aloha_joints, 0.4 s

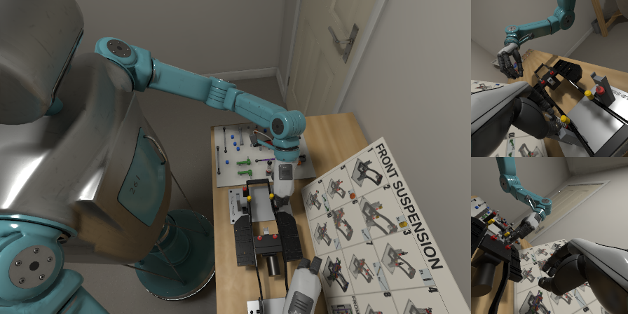R joints 29 31 -2 98 88 -70 -59, 529 -207 146, 35 44 -82, 29 78 55, 12, tips 15 33 124, 21 60 125, 4 60 125. L joints 59 16 -52 85 74 -77 -37, 484 -5 87, 0 -4 -100, -3 100 -4, 9, tips 16 -30 125, 15 -64 126, 7 -44 66. Torso joints 324. Base. Camera 405 -289 732, -6 55 -83, 100 3 -6
[1.037, 0.281, -0.909, 1.488, 1.294, -1.335, -0.649, 0.09, 0.016, -0.030, 0.125, 0.015, -0.064, 0.126, 0.007, -0.044, 0.066, 0.499, 0.539, -0.036, 1.708, 1.536, -1.229, -1.026, 0.13, 0.015, 0.033, 0.124, 0.021, 0.060, 0.125, 0.004, 0.060, 0.125, 0.324, 0.000, 0.000, 0.000]

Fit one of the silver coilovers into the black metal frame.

[1.045, 0.281, -0.905, 1.493, 1.298, -1.344, -0.641, 0.16, 0.016, -0.024, 0.125, 0.015, -0.065, 0.126, 0.007, -0.044, 0.066, 0.499, 0.539, -0.036, 1.709, 1.536, -1.229, -1.025, 0.12, 0.015, 0.033, 0.124, 0.022, 0.060, 0.125, 0.004, 0.060, 0.125, 0.324, 0.000, 0.000, 0.000]
